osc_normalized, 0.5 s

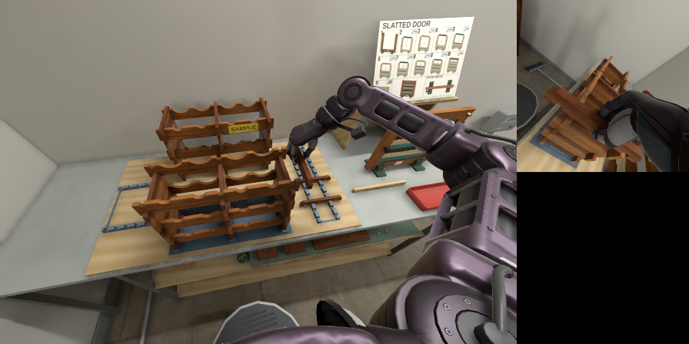R 453 -233 1153, 0 0 -100, 16 99 0, 6, tips 12 29 104, 21 48 105, 6 48 105, -9 35 47, -18 35 43. Base. Head -15 49. Camera 125 -24 1525, 63 -17 -76, -26 -96 0

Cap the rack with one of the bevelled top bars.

[0.176, 0.117, -0.106, -0.007, -0.003, 0.102, 1.00, 0.000, 0.000, 0.000, 0.000, 0.000, 0.000, 0.000, 0.000, 0.000, 0.000, 0.000, 0.000, 0.000, 0.000, 0.000, 0.000, 0.000, 0.000, 0.000, 0.000]
